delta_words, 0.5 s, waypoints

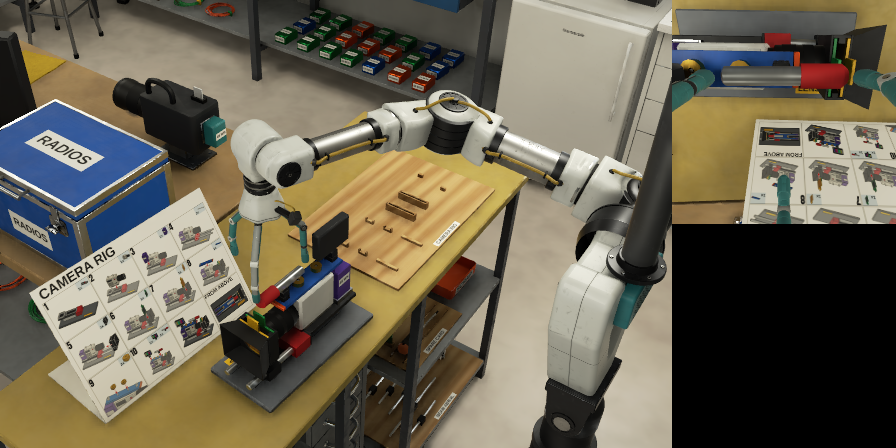R -132 1074 1157, -1 100 0, -93 0 -37, 151, tips 0 -82 200, 71 41 200, -71 41 200. Base. Camera 1300, 0 64 77, 100 -1 0

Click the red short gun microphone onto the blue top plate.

R left 1 down 19 tipaway 0 open 6t500497500i503502500m497502500 B500500500
